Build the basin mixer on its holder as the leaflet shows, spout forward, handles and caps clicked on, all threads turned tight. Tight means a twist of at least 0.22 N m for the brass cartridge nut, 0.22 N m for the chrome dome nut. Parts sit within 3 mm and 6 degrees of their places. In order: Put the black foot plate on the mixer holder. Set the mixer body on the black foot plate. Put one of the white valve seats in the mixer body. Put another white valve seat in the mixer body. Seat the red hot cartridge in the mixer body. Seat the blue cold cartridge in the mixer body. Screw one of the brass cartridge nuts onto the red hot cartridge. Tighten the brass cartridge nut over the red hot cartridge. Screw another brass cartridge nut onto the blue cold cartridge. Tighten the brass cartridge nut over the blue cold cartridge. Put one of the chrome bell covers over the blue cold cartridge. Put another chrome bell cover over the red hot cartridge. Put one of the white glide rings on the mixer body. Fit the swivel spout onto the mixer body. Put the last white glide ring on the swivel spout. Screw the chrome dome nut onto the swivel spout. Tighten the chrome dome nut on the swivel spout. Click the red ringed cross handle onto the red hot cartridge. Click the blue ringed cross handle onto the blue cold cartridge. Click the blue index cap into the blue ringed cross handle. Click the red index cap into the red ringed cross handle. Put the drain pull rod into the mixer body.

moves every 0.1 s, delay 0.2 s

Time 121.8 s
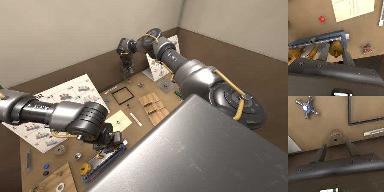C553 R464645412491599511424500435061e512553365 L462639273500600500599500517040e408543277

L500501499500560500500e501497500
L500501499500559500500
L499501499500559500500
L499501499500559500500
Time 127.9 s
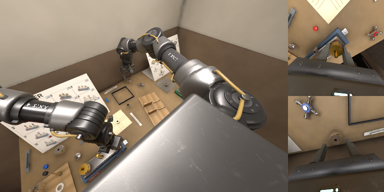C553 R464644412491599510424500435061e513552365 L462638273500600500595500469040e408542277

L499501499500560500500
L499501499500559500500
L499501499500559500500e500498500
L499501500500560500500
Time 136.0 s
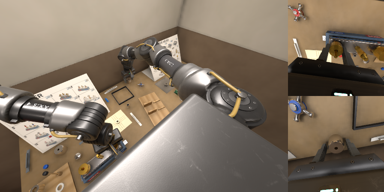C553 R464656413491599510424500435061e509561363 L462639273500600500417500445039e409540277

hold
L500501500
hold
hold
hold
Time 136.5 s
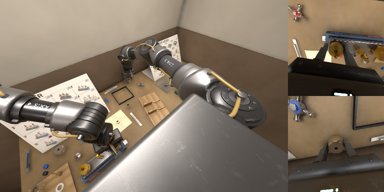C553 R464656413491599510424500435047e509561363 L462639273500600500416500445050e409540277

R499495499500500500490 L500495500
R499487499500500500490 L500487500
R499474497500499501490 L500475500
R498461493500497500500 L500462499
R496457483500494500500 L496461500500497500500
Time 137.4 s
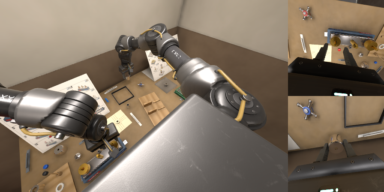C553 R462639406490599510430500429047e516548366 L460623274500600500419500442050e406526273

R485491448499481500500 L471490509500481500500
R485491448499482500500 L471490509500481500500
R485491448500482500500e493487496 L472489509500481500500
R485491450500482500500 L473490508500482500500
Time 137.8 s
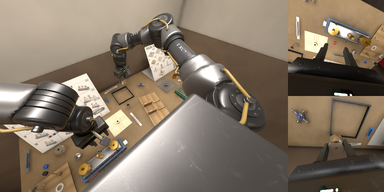C553 R456633386488599507449500414047e520540366 L450618277500600500435500424050e396523265

R487492454499483500500 L474491508500483500500
R489497465499487500500 L480496506500487500500
R494505480500493500500 L488504504500492501500e495501496
R498509491500497500500 L495508502500496501500e498502500
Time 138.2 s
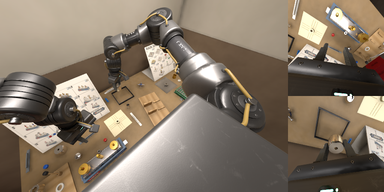C553 R451629366487599504472500404047e516536365 L439614281501600500456500410050e388521258

R500506497
hold
hold
hold
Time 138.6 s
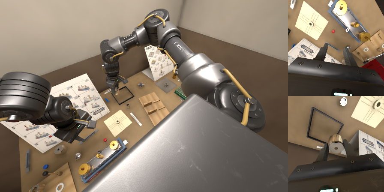C553 R449631360487599503479500402047e514537364 L435616282500600499464499407050e386521256

hold
B499500501
B492500501
B479500501
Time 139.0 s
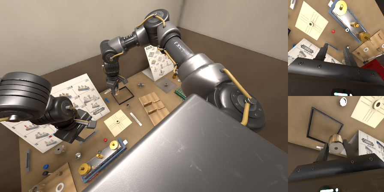C553 R449631360487599503479500402047e514537364 L436616282500600500463500407050e386521257

B464500502
B453500503
B445500503
B442500503
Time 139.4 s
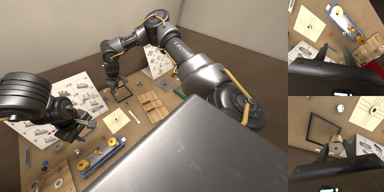C553 R450632360487599502479500402047e516537362 L436617281500600499463499407050e388521255

B445500504
B452500504
B462500503
B475500501
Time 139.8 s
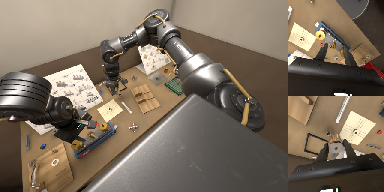C552 R449631361486599504479500402047e513537365 L435616282500600500463500407050e386521257

B490500500
hold
hold
hold
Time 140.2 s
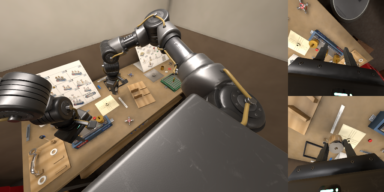C552 R449631361486599504479501402047e513537365 L435616282499600500463500407050e385521258

hold
hold
L498495500500498500500
R499500500 L491492503500494500511
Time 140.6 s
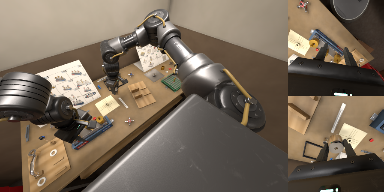C553 R449632360487599503479500402047e514537364 L436616282500600499463499407050e387521256

R498494497500499500500 L477497508500485500500
R497486490500497500500 L464505511500477500500
R493483475500491500500 L454510513500470500500
R488484460500486500500 L449512514501466500500
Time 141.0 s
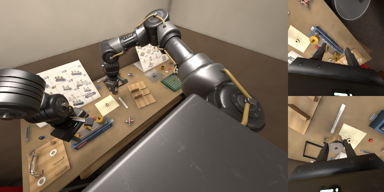C553 R449631360486599503479500402047e514537364 L432614283500600499472499404061e384520254

R486484450500482499500 L447513516501465500500
R485483446500481499500e475484485 L447514516501465500500
R485483445500481500500e474483483 L448513516500465501500
R485483445500481500500e473484481 L448513515500465501500
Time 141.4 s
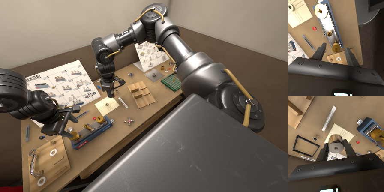C553 R445624346486599501496501400047e509532361 L412619289501600500517500401061e375526246

R485483445499481500500e473486480 L449512516501466501500
R485484447499481500500e472487478 L448513516501465501500
R486487453500483500500 L448512517501465501500
R490493462500486500500 L448513516500465500500
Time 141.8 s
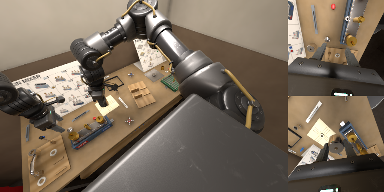C553 R439617324487599498523501403047e498525353 L391624295500600500561500421061e370533242

R495503477499491500500 L448513517500465500500
R498512490 L451514517500466501500
R499511499 L458522515501472501500
R500506500 L468531512501479501500
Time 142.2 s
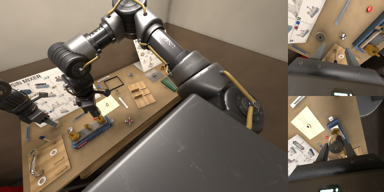C553 R435614309487599495542501409047e490523347 L370630301501600500592499460061e370540244

L482531506501488501500
L494525503500495501500
R501499500 L500514501
hold
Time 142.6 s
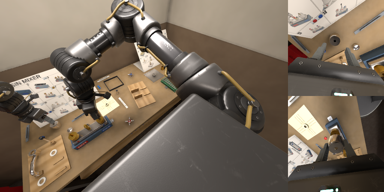C553 R435618307487599494542500409047e489526346 L356640305500600500600500490061e374550250

hold
hold
hold
hold
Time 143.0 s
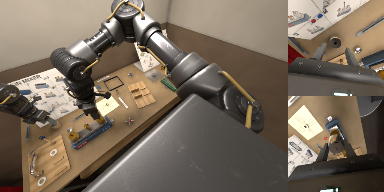C553 R435617308487599494542500409047e488526346 L356644305500600500600500491061e374552251

hold
L501500501
hold
hold
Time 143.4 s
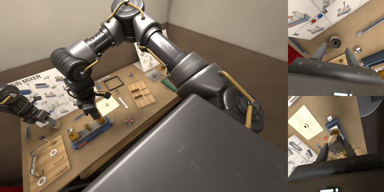C553 R435617308487599494542500409047e489526347 L356644306500600500600500491061e375552251

hold
R499508500 L499506501
R498517501 L498513502
R499525501 L498522502
R499527501 L498527501
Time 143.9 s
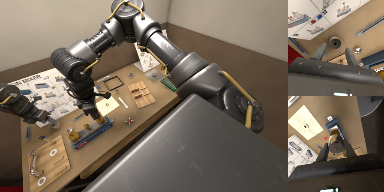C553 R435618308487599494542500409047e488526347 L356645306500600500600500491061e375553252

R500520500 L500524500
R500510500e496504499 L500515500
R501504499 L500506500
R501503499
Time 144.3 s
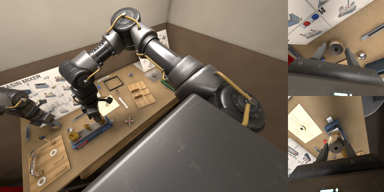C553 R434628308488599494542500409047e486534347 L355654306500600500600500491061e378560254

R501504500
R500503501
R500504501
R500503500
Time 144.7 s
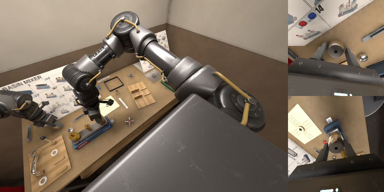C553 R434631308487599494542500409047e485536347 L355657307500600500600500491061e379563255

hold
hold
R500502500
R500504500
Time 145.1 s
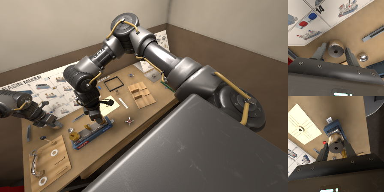C553 R434633308487599494542500409047e485537347 L355657307500600500600500491061e379562255

R500506500
R500508499
R500512499
R500514500
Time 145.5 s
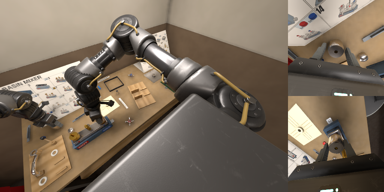C553 R434634308487599494542500409047e485538347 L355657306500600500600500491061e379562255

R500512500
R500506500
R500502500
hold
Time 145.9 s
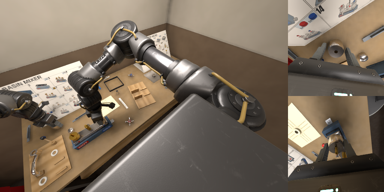C553 R434639308487599494542500409047e484542347 L355657306500600500600500491061e379562255

hold
hold
R501501500500500500511 L500500500500500500479
hold
hold
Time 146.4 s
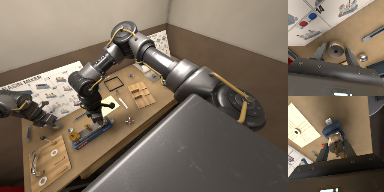C553 R434639308487599494542500409047e484542347 L355657307500600500600500491061e379562255

hold
hold
hold
R500495500 L501494499500500500490
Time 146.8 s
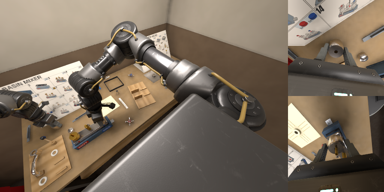C553 R434640308487599494542500409058e484542347 L355657306500600500600500491047e379562255

R500486500 L501484499500500500490
R500474500 L507471497501503500490
R501462500 L518461492500508500500
R510461504501500499500e513469504 L530458486500513500500
R524470512e521473509 L540463482500517500500
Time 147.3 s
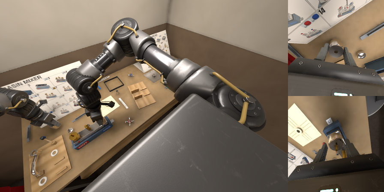C553 R434635308487599494542500409058e485539347 L356652306500600500599500490047e376558252

R536480519501500498500e531479517 L546468480500520499500
R544485525501500498500e538484520 L548470480499521499500e493469485
R547485527501500497500e542485520 L548470480499521499500e498465491
R549485527501500497500e544484518 L548470478499521500500
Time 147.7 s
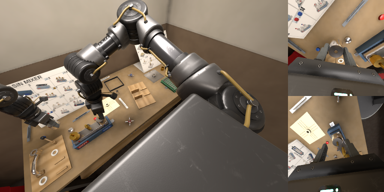C553 R442622313489599496542501409058e494528352 L370637300499600501595501468047e369545243

R548484525501500497500e545486516 L548470478499521500500
R548484525501500497500e548486514 L548470478499521499500
R547485526501500497500 L544474480499519499500e508473500
R547486526501500497500 L538479484499517499500e512470503
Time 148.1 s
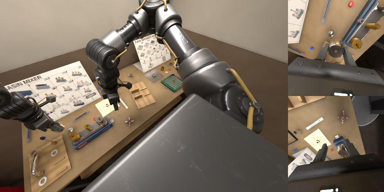C553 R461616323492600497542501409058e511522359 L389625292499600501581502442047e368532239

R547485527501500497500 L528490488499512500500
R548484526501500497500 L515505494499506500500
R546485525501500497500 L505512497
R543487524502500496500 L500509499500501499500
